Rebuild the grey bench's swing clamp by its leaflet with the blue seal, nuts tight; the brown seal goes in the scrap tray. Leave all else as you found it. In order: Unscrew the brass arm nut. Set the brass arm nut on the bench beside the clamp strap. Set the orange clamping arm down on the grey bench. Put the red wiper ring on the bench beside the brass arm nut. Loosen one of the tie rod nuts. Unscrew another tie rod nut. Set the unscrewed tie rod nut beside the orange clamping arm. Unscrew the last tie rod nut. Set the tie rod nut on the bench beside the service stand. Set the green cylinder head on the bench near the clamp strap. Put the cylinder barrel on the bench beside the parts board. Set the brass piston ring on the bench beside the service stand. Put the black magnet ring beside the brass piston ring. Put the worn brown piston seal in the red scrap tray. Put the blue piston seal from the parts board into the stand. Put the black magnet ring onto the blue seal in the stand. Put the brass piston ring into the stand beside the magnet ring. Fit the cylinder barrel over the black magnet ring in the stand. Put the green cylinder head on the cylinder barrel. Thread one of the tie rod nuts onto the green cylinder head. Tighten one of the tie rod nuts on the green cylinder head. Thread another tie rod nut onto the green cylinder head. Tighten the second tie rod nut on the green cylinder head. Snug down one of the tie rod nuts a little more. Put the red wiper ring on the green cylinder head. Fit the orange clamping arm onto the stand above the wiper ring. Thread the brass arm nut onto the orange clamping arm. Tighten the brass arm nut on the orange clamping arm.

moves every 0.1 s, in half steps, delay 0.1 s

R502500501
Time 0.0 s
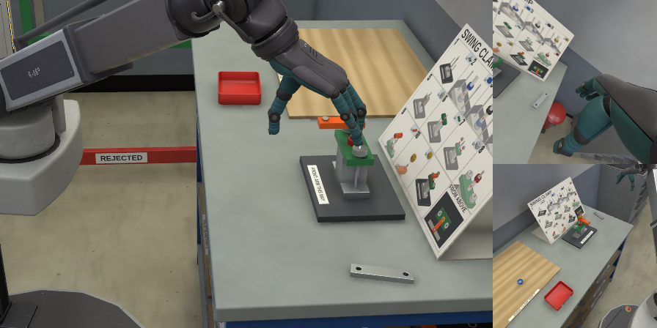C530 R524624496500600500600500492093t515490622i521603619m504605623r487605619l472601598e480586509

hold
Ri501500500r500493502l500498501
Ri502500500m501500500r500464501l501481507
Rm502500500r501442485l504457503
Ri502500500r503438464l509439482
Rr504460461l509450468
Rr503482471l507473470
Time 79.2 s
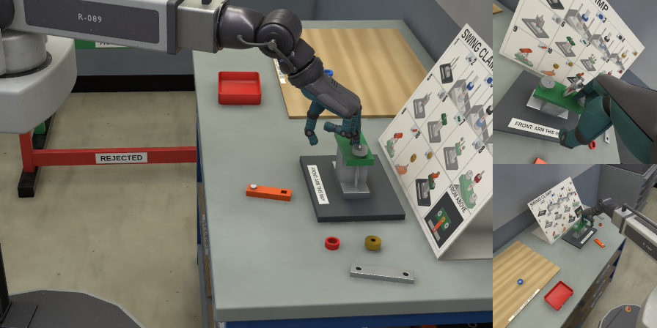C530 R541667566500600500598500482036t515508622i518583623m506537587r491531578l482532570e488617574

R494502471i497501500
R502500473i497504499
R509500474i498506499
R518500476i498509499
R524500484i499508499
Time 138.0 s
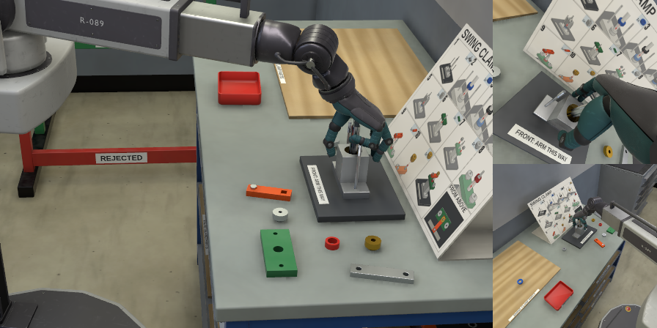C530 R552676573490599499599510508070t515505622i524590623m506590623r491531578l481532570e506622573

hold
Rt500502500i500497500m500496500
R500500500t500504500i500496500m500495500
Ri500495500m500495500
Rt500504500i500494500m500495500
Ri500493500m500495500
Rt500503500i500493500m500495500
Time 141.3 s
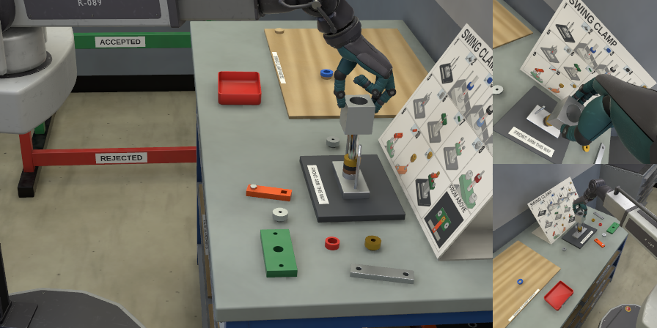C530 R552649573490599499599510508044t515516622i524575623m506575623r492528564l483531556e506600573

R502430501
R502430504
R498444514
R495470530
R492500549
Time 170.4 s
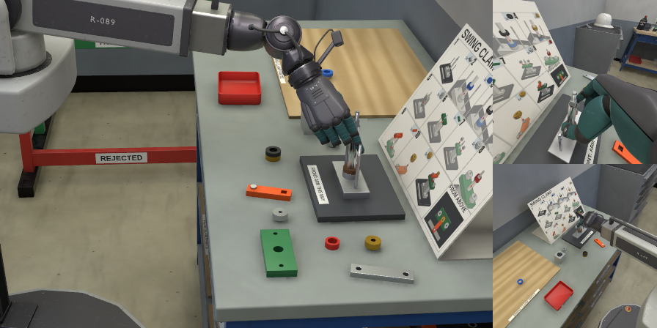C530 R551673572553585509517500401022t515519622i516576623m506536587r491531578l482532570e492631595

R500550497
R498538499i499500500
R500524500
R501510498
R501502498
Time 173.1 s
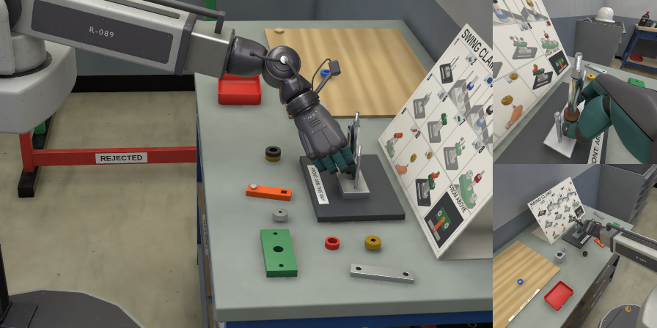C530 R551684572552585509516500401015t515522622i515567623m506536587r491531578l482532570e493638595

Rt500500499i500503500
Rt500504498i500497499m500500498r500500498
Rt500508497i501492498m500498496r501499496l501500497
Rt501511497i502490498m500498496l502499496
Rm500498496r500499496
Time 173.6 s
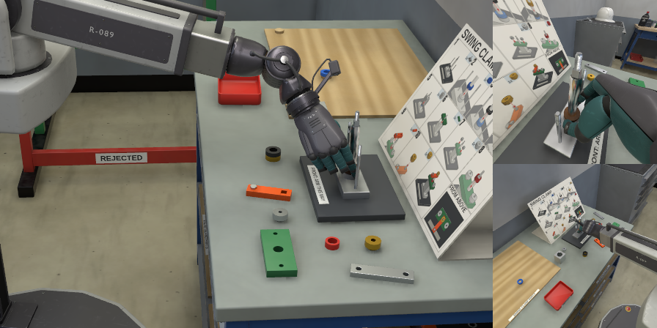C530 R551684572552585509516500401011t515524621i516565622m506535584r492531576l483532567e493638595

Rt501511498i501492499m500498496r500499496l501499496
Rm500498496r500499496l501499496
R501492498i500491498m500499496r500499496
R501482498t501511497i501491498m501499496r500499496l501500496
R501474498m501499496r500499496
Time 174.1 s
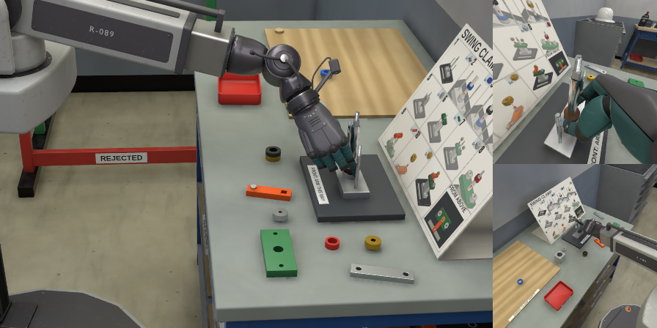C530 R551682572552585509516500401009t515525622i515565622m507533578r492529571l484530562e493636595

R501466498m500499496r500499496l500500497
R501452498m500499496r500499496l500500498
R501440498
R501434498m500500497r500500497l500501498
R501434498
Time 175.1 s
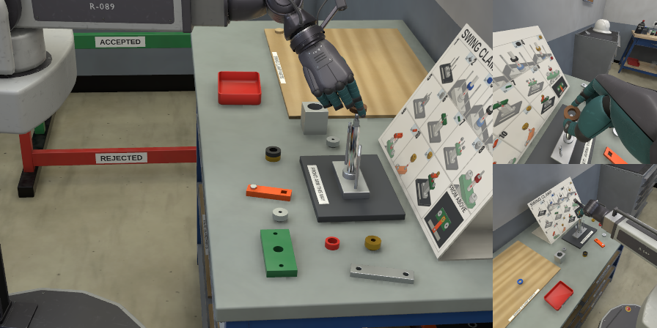C530 R551650572552585509516500401009t515525621i515566622m507533571r492529565l483531556e492612595

R498454517
R493480539500498503500
R486506559499498504500
R482522577498496506500
R480530588499496507500
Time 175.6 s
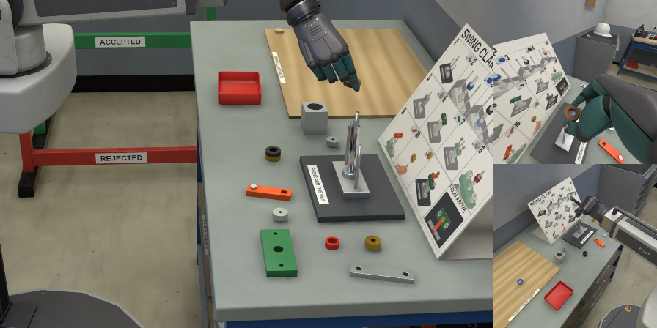C530 R548644582550586509518499402009t515525621i515566623m507533571r492529564l483531556e491605602

R479532592501496508500
R479532592501496508500
R476532593499494507500
R474534591499494507500
R471534589501496508500
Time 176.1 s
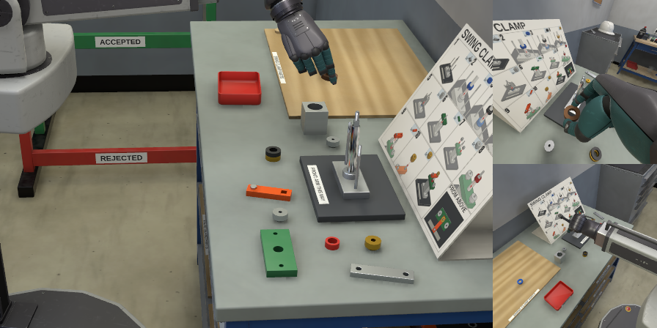C530 R540654611543590509523499403009t515525621i515566623m507533571r492529564l483531556e484612627

R469532589501496508500
R465532586501494508500
R463534587501494508500
R460534584499496510500
R455532583499496510500
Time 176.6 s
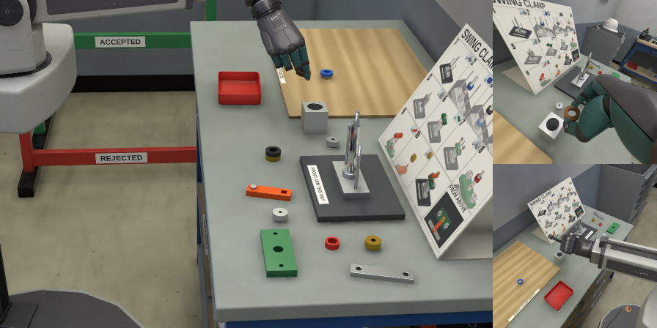C530 R530662633537592509526499404009t515525621i515566622m507533571r492529564l483531556e479616642

R451532582501494508500
R449534580501494508500
R448534576499496510500
R446532575499496510500
R445532577499494507500
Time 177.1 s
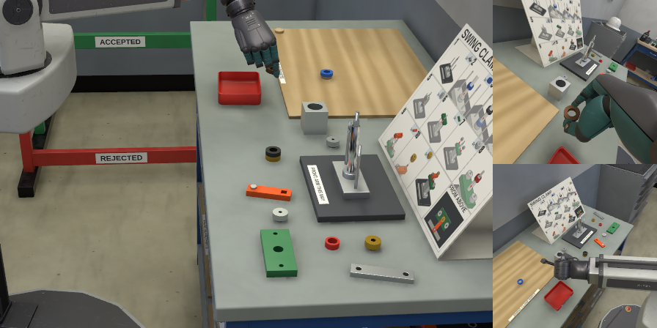C530 R515671656530595509530499405009t515525621i515566622m507533571r492529564l483531556e469622660

R445532577499494507500
R449530569501496508500
R455526562501496508500
R468518544499498507500
R481512526
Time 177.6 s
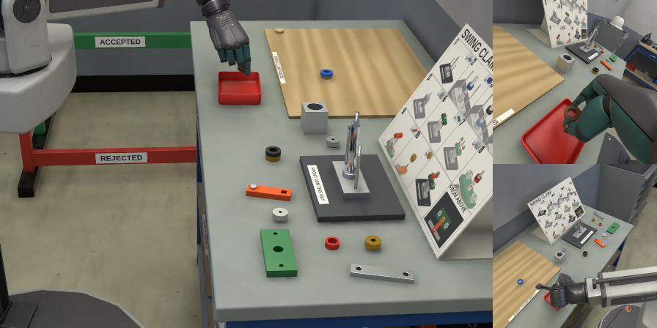C530 R500679675524597508534499406009t515525621i515566622m507533571r492529564l483531556e459628676

R492506512
hold
R503500497502498501500
hold
hold
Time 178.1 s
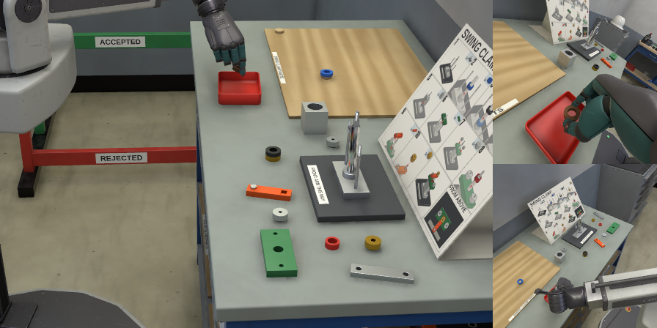C530 R498680677523597508535500406009t515525621i515566622m507533571r492529564l483531556e457629679

R503510497
R503522497
R503532497
R503540497
R501538498
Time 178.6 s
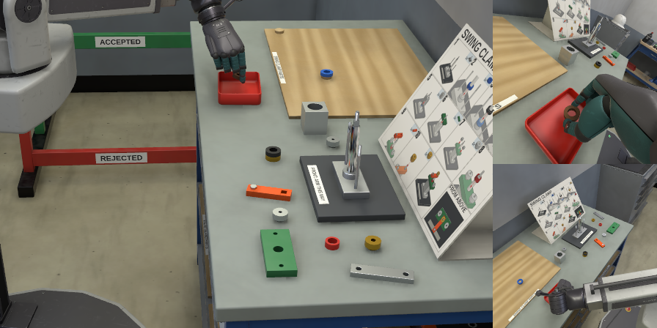C530 R498686677523597508535500406009t515525621i515566623m507533571r492529564l483531556e457632679

R501528498
R501520498
R501514498
R501508498
hold
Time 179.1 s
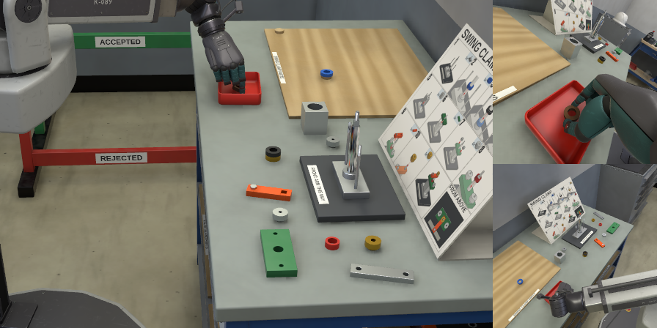C530 R498692677523597508535500406009t515525621i515566623m507533571r492529564l483531556e458639680

R503500497
hold
Rt500507498i501493499r500500499
Rt500502500i500498500
Rt500499500i500501500r499500500
Rr499500500
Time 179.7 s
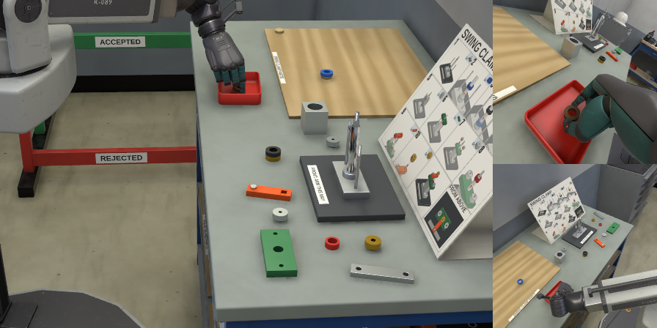C530 R498692677523597508535500406010t515525622i515567623m507533571r492529564l483531556e458639679

Rt500499500r500501500
R501490498t500499500i500501500r501500500
R501480498t500496500i500503500
R501474498t500495500i500505500
R501468498t500496500m500500503r499500502l500500502
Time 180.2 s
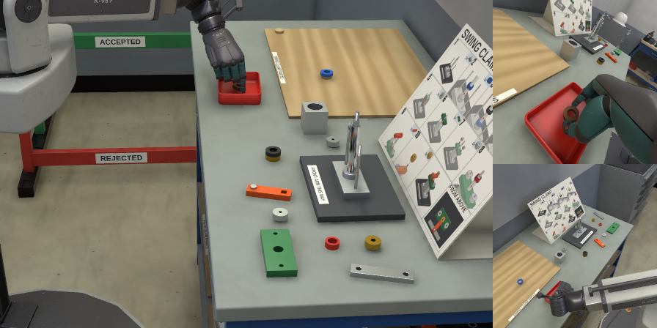C530 R498689677523597508535500406015t515521621i515570623m507533571r493529565l483531556e458636679

R501466498i500504500m500500506r499499505l499500505
R504466498500502500500i500503500m499502511r499501509l499500509
R515462505501502498500i500503500m499502507l500499508
R527466515501502496500m500501504r500503507l500501509
R546482529502506491500m500501503r500501503l500501502
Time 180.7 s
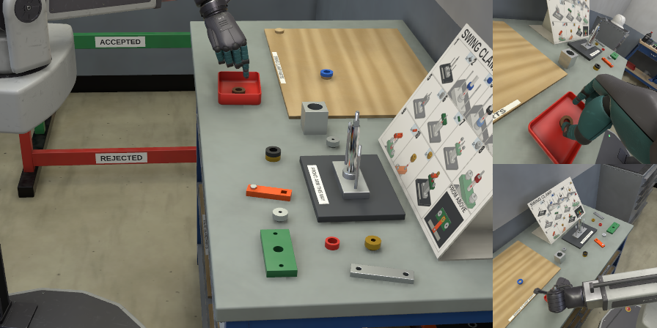C530 R501679679524597509534500406021t515519621i516576623m506534580r492530575l482531566e460628681

R565498540505508488500m500501503r500501503l500501502
R577506545505508485500m500501503l500501502
R583510545505508485500m500501503l500501504
R588510541505508485500m500501503
R591510536505508485500m500501503
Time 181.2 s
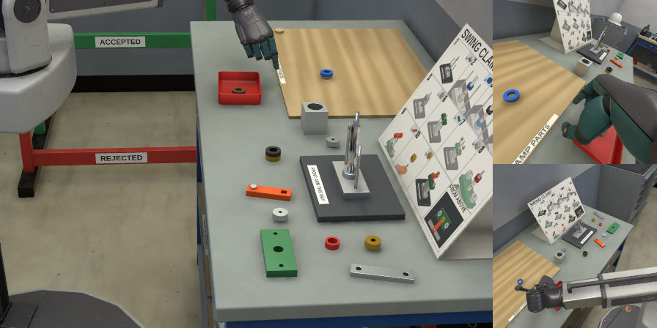C530 R520680691535593510527500404022t515519621i516576623m507535584r492531578l482532570e473631692

R592510528504508483500
R594512523504508483500
R588510517503508484500
R576508513503508487500
R554504507503504490500
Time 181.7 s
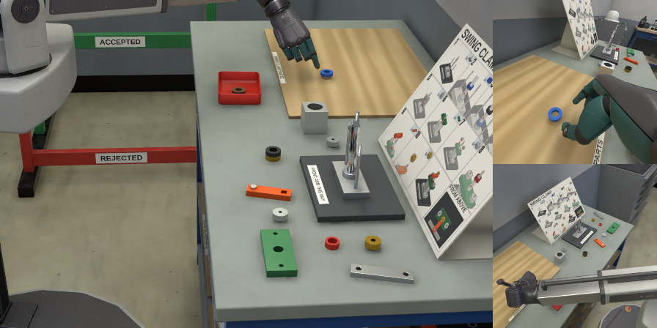C530 R547683698549586508517500402022t515519621i516576623m507536586r492531578l482532570e496637703

R533502505502502494500
R516502500
hold
hold
hold
R504508495
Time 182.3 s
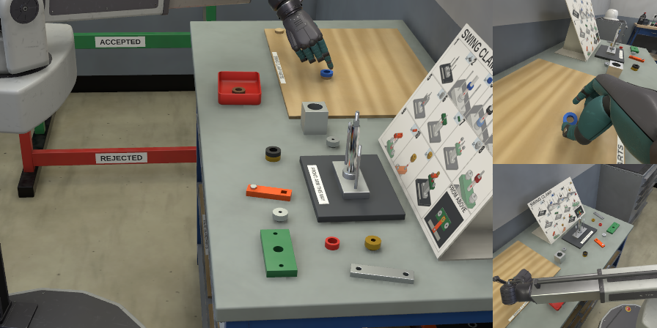C530 R551683699552585509517500401022t515519621i516576623m507536586r492531578l482532570e500638704

R505518494
R504526495
R502530494500500497500
R503526497
R501518498
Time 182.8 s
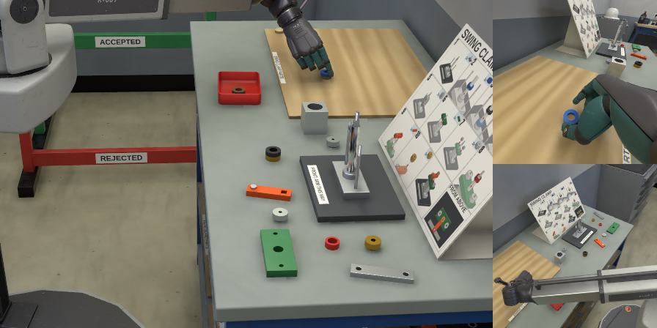C530 R552689698553584509517500401022t515519621i516576623m507536586r492531578l482532570e500644704

hold
R500502497
hold
R501500498
Rt500501500
Rt500504500i500496500
Rt500508500i500492500
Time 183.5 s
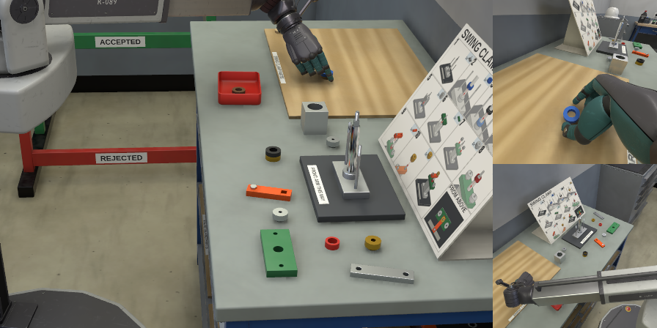C530 R552691699553584509516500401022t515519621i516576623m507536586r492531578l482532570e500645704

Rt500510501i500490500
Rt500510501i500491500
Rt500502499i500498499r500500499l501500500
Rt500506497i501495499m500499497r500499496l501499497
Rt500510495i501491498m500498496l501499496
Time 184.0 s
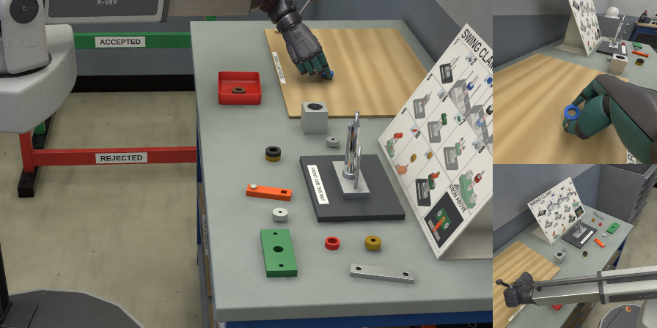C530 R552691699553584509517500401012t515526623i515568623m507536586r492531578l482532570e500645704

Rm500498496r500499496l502499496
Rt501512497i501488498m500498496r500499496l502499496
R501498498t501508499i501492499m500498496r500499496l502500496
R501488498t500505500i500496500m500499496r500499496l501499496
R501478496m500499496r500499496l500500498
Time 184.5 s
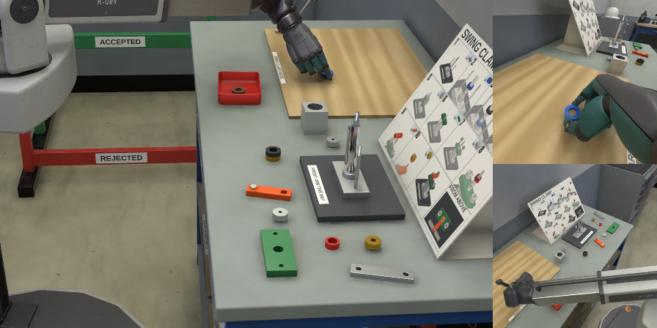C530 R552690699553584509517500401009t515527622i515568623m507533580r492529572l484531563e500645704

R501464490i501495499r500500496l500500499
R501452480m500500498
R501454453
R500462423
R500466408
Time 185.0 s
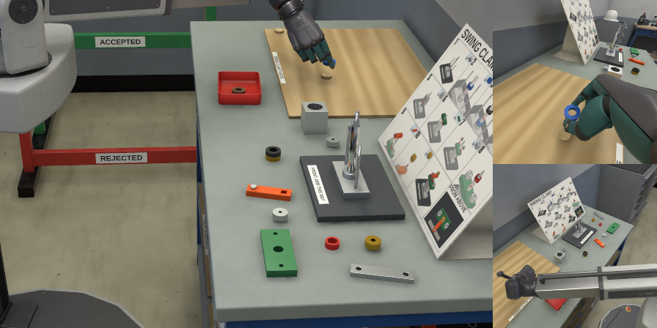C530 R552679689553585509517500401009t515526622i515568623m507533576r492529569l483531561e499635694

R498470401
R499470399t500506498
R499470399499500502500
R499470399
R499470399
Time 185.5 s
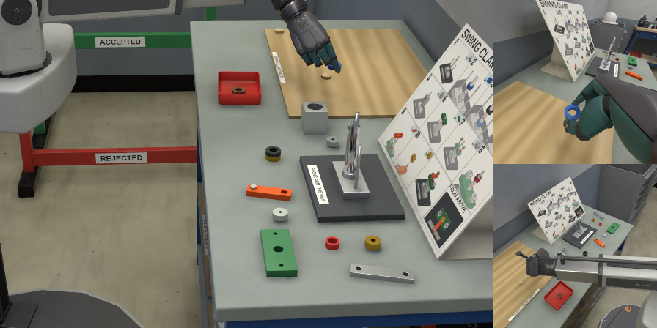C530 R551671664552585509517500401009t515527622i515568623m507533576r492529569l483531561e497629674

R499472399
R498470398
R499470399t501507498i501494499r499500498
R499472399t501506499
R499470399t501507498i501493499m500500499r500500497
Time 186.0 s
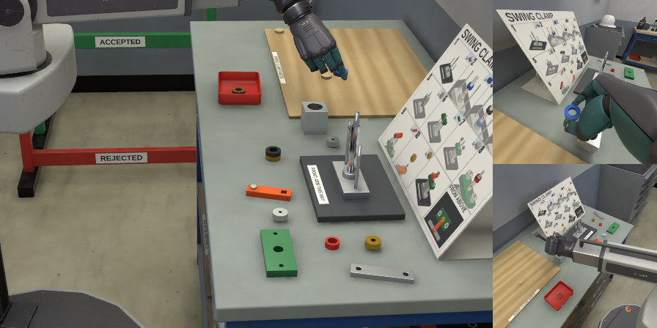C530 R551663636552585509517500401009t515527622i516568623m507533576r492529569l483531561e495621650

R498470401t500506499i500495500
R499472399t500507498i500493499
R499470399t500506499i500494499m500500498l501500500
R498470398t501505499i501495499m500500499
R499472399t501506498i501494499
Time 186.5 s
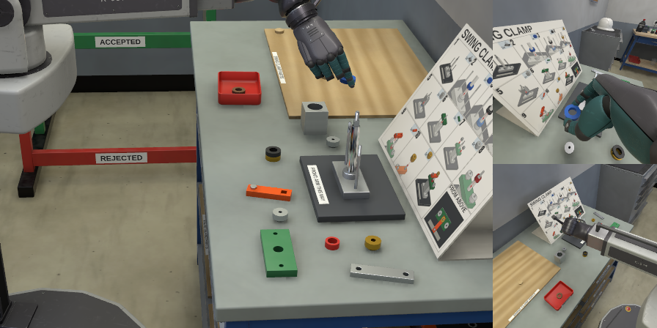C530 R551653605552585509517500402009t515527622i515568623m507533575r492529568l483531560e493613622

R499472399t501508498i501493499r499500497
R499472399t501509498i501491499m500500498l500500499
R498470401t500510497i501490498m500500497r500500496l500500498
R499476409t500508498i501491499m500500497
R500494429t500510497i501490498m500500497r500500497
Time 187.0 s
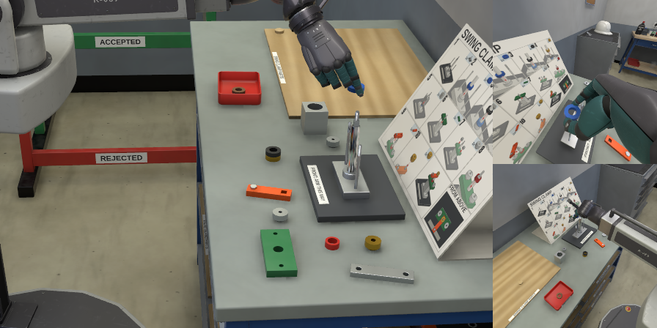C530 R550646581552585509517500401008t515527622i515568623m507533573r492529566l483531558e492608604

R502512449t501511497i501489498
R501524472t501510497i501490498l501500500
R501526490t501506498i501494499
R501516498t501505499i501496499m500500502l501500502
Rt500505499m500500503r499501501l501501503
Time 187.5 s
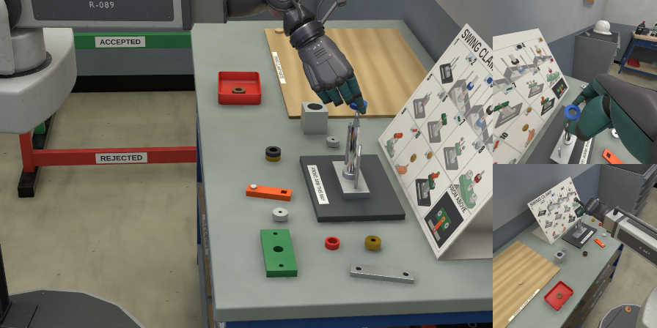C530 R550650571552585509517500401009t515527622i515568623m507533571r492529565l483530557e492610595

Rm500500504r499501502l501501504
Rm500500504
R501502498
R500508503
R502518507
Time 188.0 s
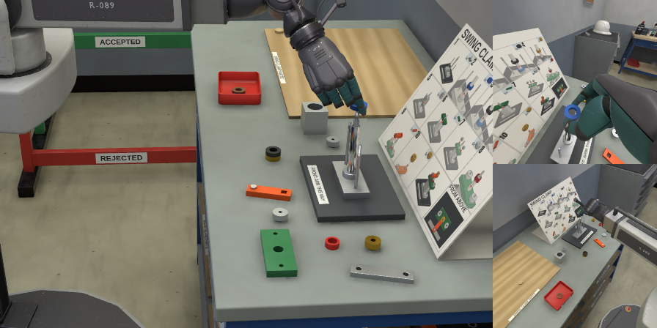C530 R551651571552585509517500401009t515527622i515568622m507533576r492530568l483531560e492611595

R503530505
R502540501r500499500l501500502
R501536498
R501528498
R501518498
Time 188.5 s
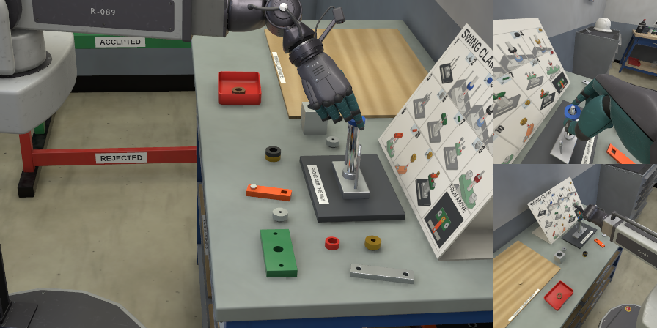C530 R551659572552585509517500401009t515527622i515568622m507533576r492529569l483531561e492617596

R501514498
hold
hold
hold
R501510498
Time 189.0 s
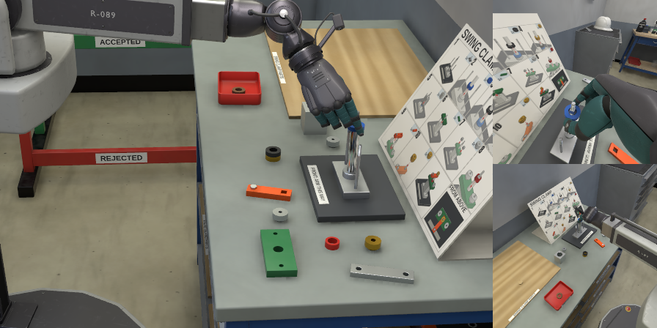C530 R551661572552585509517500401009t515527622i515568622m507533576r492529569l483531561e492620596

R501522498
R501534498
R501544498
R501548498
R500548500
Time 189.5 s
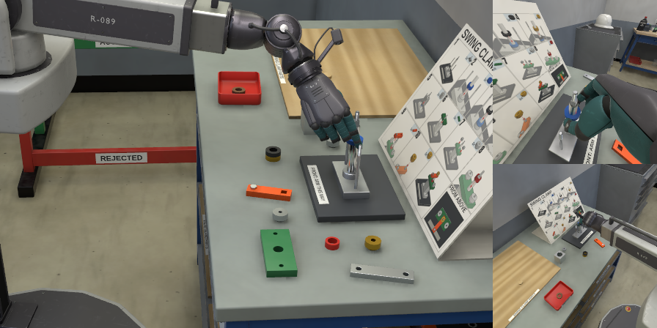C530 R551670572552585509517500401009t515527622i515568622m507533576r492529569l483531561e492626596

R500546500
R500544497
R501538498
R501530498
R501522498
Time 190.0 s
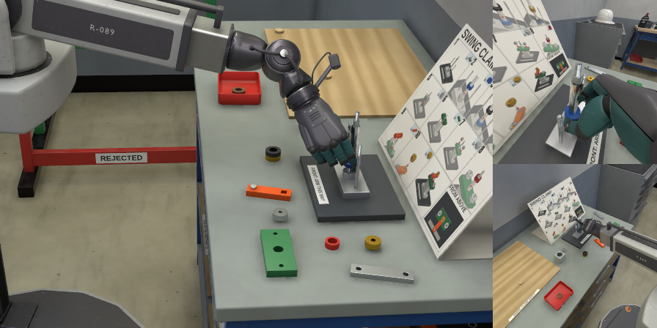C530 R551682572552585509517500401009t515527622i515568622m507533576r492529569l483531561e492636596

R501514498
R500508500
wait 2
Rt500506498i500494499r500500498
Rt500505499i500495500
Rt500502500i500498500r500500499l501500500
